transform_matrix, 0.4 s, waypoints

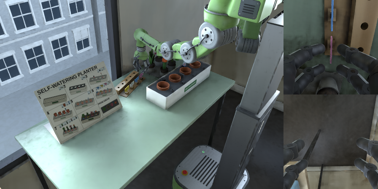R 248 -570 1000, -1 -1 -100, 100 0 -1, 77, tips 18 -46 147, 18 47 147, -18 47 147, -18 -47 147. L 640 51 887, 0 0 -100, 97 23 0, 17, tips 18 17 147, 18 -17 147, -18 -16 147, -18 17 147. Base. Camera -309 1069 1744, 54 -58 -61, -73 -68 0
right matrix: 0.002 1.000 -0.006 0.248 1.000 -0.002 -0.007 -0.570 -0.007 -0.006 -1.000 1.000; gripper: 0.077; thumb: 0.018 -0.046 0.147; index: 0.018 0.047 0.147; middle: -0.018 0.047 0.147; ring: -0.018 -0.047 0.147
left matrix: -0.234 0.972 0.000 0.640 0.972 0.234 -0.005 0.051 -0.004 -0.002 -1.000 0.887; gripper: 0.017; thumb: 0.018 0.017 0.147; index: 0.018 -0.017 0.147; middle: -0.018 -0.016 0.147; ring: -0.018 0.017 0.147
base: 0.000 0.000 0.000

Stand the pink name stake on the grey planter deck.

right matrix: 0.002 1.000 -0.006 0.248 1.000 -0.002 -0.007 -0.569 -0.007 -0.006 -1.000 1.000; thumb: 0.018 -0.047 0.147; ring: -0.018 -0.046 0.147
left matrix: -0.233 0.972 0.000 0.640 0.972 0.233 -0.005 0.052 -0.005 -0.001 -1.000 0.874; gripper: 0.009; thumb: 0.018 0.014 0.147; index: 0.018 -0.014 0.147; middle: -0.018 -0.014 0.147; ring: -0.018 0.015 0.147
